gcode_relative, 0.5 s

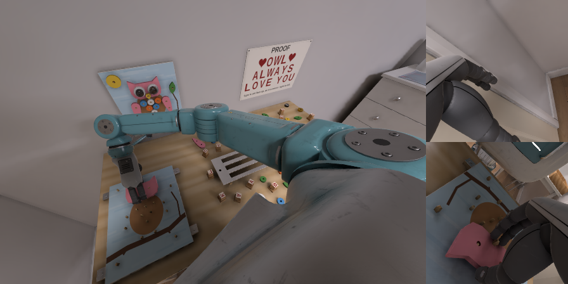R 452 -12 49, 0 9 -100, -94 34 3, 44, tips 14 16 124, 21 76 125, 4 76 124. L 283 468 167, 0 0 -100, -98 -17 0, 96, tips 15 12 123, 21 -106 124, 4 -106 125. Base. Head -43 49. Camera 144 -53 514, 48 -45 -75, -68 -73 0

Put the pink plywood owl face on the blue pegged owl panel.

T1 G91 G1 X-1.7 Y1.7 Z2.4 A-2.9 B-0.5 C0.3 S48.7
T1 M100 (thumb) -1.9 -13.5 1.9
T1 M100 (index) 0.2 9.9 0.9
T1 M100 (middle) 0.0 5.0 0.1
